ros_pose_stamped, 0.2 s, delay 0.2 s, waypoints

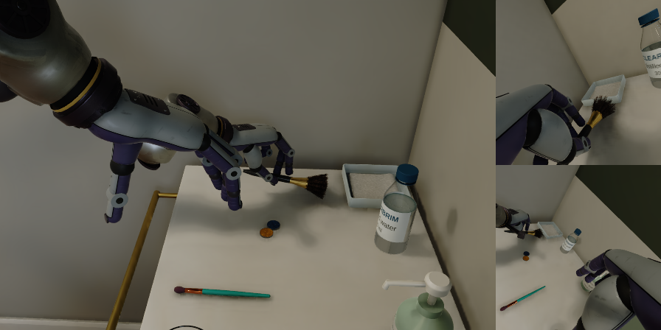R 568 -223 1033, 0 0 -100, 100 0 0, 106, tips 16 -12 136, 28 115 137, 5 116 138, -18 116 134. L 831 44 812, 34 -8 -94, -92 -24 -31, 11, tips 20 -45 136, 25 -81 138, 6 -64 136, -11 -24 77. Camera 492 -634 1360, 31 76 -57, 93 -38 0
right_pose: {position: {x: 0.5679, y: -0.2232, z: 1.0328}, orientation: {x: -0.707, y: -0.708, z: 0.000, w: 0.000}}
right_gripper: {position: 0.1056}
right_thumb: {thumb_x: 0.0164, thumb_y: -0.0121, thumb_z: 0.1357}
right_index: {index_x: 0.0284, index_y: 0.1147, index_z: 0.1373}
right_middle: {middle_x: 0.0055, middle_y: 0.1157, middle_z: 0.1379}
right_ring: {ring_x: -0.0176, ring_y: 0.1158, ring_z: 0.1339}
left_pose: {position: {x: 0.8311, y: 0.0443, z: 0.8118}, orientation: {x: -0.772, y: 0.610, z: -0.162, w: 0.075}}
left_gripper: {position: 0.0112}
left_thumb: {thumb_x: 0.0199, thumb_y: -0.0448, thumb_z: 0.1363}
left_index: {index_x: 0.0251, index_y: -0.0805, index_z: 0.1380}
left_middle: {middle_x: 0.0055, middle_y: -0.0643, middle_z: 0.1356}
left_ring: {ring_x: -0.0106, ring_y: -0.0244, ring_z: 0.0770}

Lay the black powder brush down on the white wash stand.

right_pose: {position: {x: 0.5680, y: -0.2232, z: 1.0326}, orientation: {x: -0.707, y: -0.708, z: 0.000, w: 0.000}}
left_pose: {position: {x: 0.8540, y: 0.0540, z: 0.8015}, orientation: {x: -0.781, y: 0.576, z: -0.240, w: -0.036}}
left_gripper: {position: 0.0000}
left_thumb: {thumb_x: 0.0165, thumb_y: -0.0569, thumb_z: 0.1315}
left_index: {index_x: 0.0255, index_y: -0.0804, index_z: 0.1385}
left_middle: {middle_x: 0.0055, middle_y: -0.0519, middle_z: 0.1291}
left_ring: {ring_x: -0.0108, ring_y: -0.0242, ring_z: 0.0773}
